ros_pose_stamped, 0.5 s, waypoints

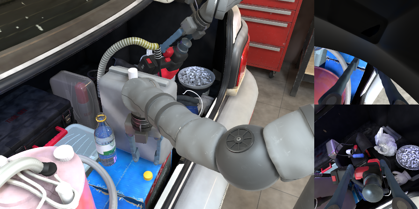R 568 -388 444, 60 -26 -76, -58 -79 -20, 86. L 581 42 276, -1 -5 -100, -100 1 1, 48. Camera 440 584 922, 15 -77 -62, -98 -19 0
right_pose: {position: {x: 0.5682, y: -0.3881, z: 0.4443}, orientation: {x: 0.880, y: -0.326, z: 0.346, w: 0.017}}
right_gripper: {position: 0.0862}
left_pose: {position: {x: 0.5811, y: 0.0418, z: 0.2761}, orientation: {x: 0.705, y: -0.709, z: 0.017, w: 0.021}}
left_gripper: {position: 0.0478}

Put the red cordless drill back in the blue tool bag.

right_pose: {position: {x: 0.5680, y: -0.3872, z: 0.4480}, orientation: {x: 0.877, y: -0.328, z: 0.352, w: 0.009}}
right_gripper: {position: 0.0700}
left_pose: {position: {x: 0.5802, y: 0.0406, z: 0.2571}, orientation: {x: 0.706, y: -0.708, z: 0.019, w: 0.019}}
